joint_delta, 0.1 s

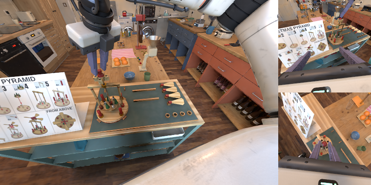R joints 117 21 -90 95 -80 79 41, 497 8 295, 34 23 -91, 57 -82 0, 31. L joints -21 43 75 138 -70 97 -8, 306 345 261, 65 -51 -56, -54 -83 12, 128. Torso joints 388. Base. Head -21 47. Camera 145 -28 497, 64 -24 -73, -35 -94 0

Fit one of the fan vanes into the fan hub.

R517517515503520522490500 L500500500500500500501500 B500500500
